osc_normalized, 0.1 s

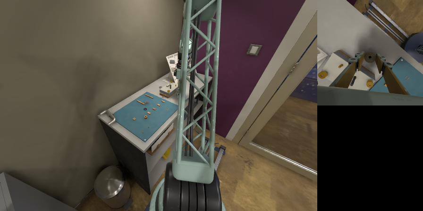R 417 -677 31, 0 0 -100, -49 87 0, 47. Head -53 39. Camera 31 142 618, 46 -62 -63, -80 -60 0

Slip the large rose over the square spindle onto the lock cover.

[0.032, -0.011, 0.119, 0.000, 0.000, 0.000, 0.58, 0.000, 0.000]
